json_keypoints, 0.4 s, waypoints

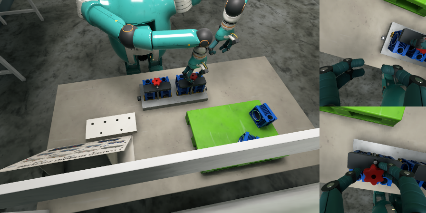R 395 238 160, 1 0 -100, 24 -97 0, 46, tips 0 -36 145, 12 21 147, -12 34 147. L 305 381 221, 0 0 -100, 26 -97 0, 33, tips 0 26 129, 12 -25 131, -12 -24 130. Base. Camera 916 -20 822, -50 7 -87, 17 99 -1
{"right": {"points": [394.7, 237.5, 280.1, 387.4, 270.1, 160.2, 403.4, 205.7, 160.0], "thumb": [0.0, -35.8, 145.4], "index": [11.5, 21.3, 147.2], "middle": [-11.5, 34.2, 146.7]}, "left": {"points": [304.9, 381.1, 341.1, 312.0, 355.4, 221.1, 298.1, 406.9, 221.1], "thumb": [0.0, 26.0, 129.0], "index": [11.5, -24.7, 130.5], "middle": [-11.5, -24.2, 130.3]}, "base": [0.0, 0.0, 0.000]}

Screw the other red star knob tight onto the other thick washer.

{"right": {"points": [392.6, 236.8, 285.5, 383.7, 274.6, 165.6, 402.4, 199.4, 165.5], "thumb": [0.0, -36.7, 145.3], "index": [11.5, 38.0, 146.5], "middle": [-11.5, 36.2, 146.7]}, "left": {"points": [304.3, 380.6, 341.4, 311.4, 355.2, 221.4, 297.6, 406.4, 221.4], "thumb": [0.0, 26.1, 128.9], "index": [11.5, -24.8, 130.4], "middle": [-11.5, -24.3, 130.2]}, "base": [0.1, 0.0, 0.000]}
